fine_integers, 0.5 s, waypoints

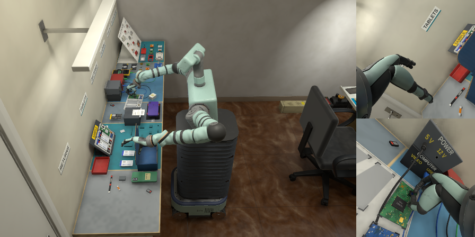R 537 -439 7, 0 5 -100, 98 -19 -1, 2, tips 15 28 90, 17 48 91, 6 38 53. L 422 395 276, 56 5 -83, -82 17 -55, 81, tips 13 10 103, 18 -89 104, 3 -89 105. Base. Camera 186 1482 1450, -1 -75 -66, -100 1 0
53697,-43900,673,-23940,-19721,-428,224,1471,2798,9027,1659,4781,9135,558,3783,5311,42233,39512,27634,-16951,19860,-4631,8060,1272,1029,10333,1783,-8898,10428,340,-8947,10526,0,0,0

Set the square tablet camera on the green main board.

53497,-43897,-1127,-24016,-19816,-312,0,1582,3593,8739,1734,3971,8667,559,3788,5306,42233,39512,27634,-16954,19867,-4652,8060,1270,1025,10334,1784,-8896,10429,340,-8945,10527,0,-13,0
